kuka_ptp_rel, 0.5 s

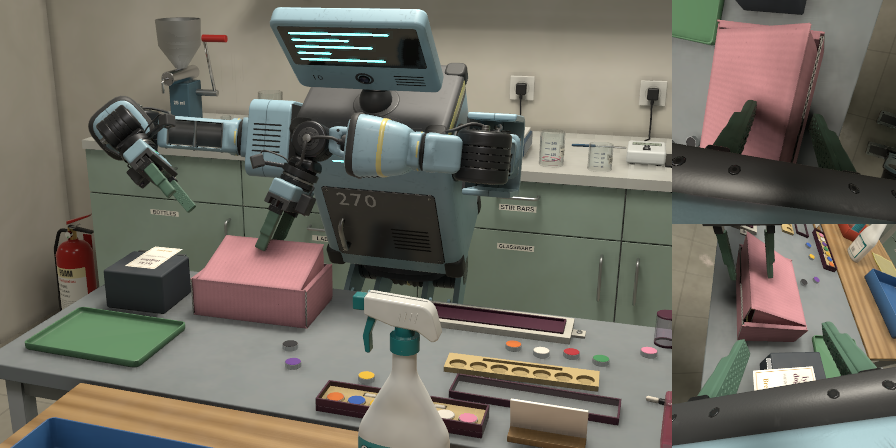R joints -43 105 88 106 134 -55 -85, 525 -266 1061, 33 78 -53, 83 4 56, 80. L joints 134 11 -89 98 83 -72 -1, 512 -87 983, 34 -32 -89, -94 -4 -34, 59. Torso joints 346. Base. Camera 1910 565 1514, -89 -33 -31, -34 94 -1

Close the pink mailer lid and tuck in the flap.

R: PTP_REL {A1 -0.07, A2 -0.03, A3 -0.04, A4 0.04, A5 -0.01, A6 0.06, A7 -0.05}
L: PTP_REL {A1 -4.46, A2 -1.30, A3 2.48, A4 -8.85, A5 11.00, A6 -2.88, A7 -7.23}
L: GRIP(72.5)
